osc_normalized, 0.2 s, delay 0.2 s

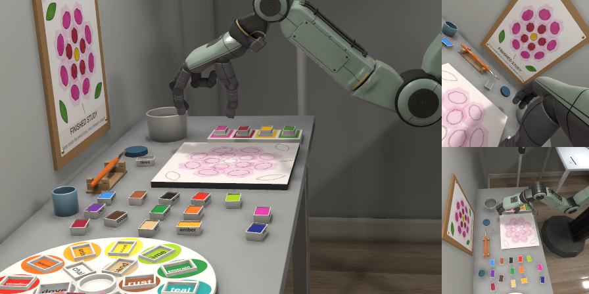R 733 71 97, 12 -16 -98, 99 5 11, 80, tips 20 6 149, 30 106 150, 8 105 150, -13 48 80. Camera 356 1390 425, 25 -93 -29, -97 -24 -5

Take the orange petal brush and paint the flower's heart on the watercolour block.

[0.142, 0.305, -0.013, 0.013, -0.072, 0.030, 0.16, 0.000, 0.032, 0.000, 0.000, -0.043, 0.001, 0.000, -0.042, 0.000, 0.000, 0.000, 0.000]
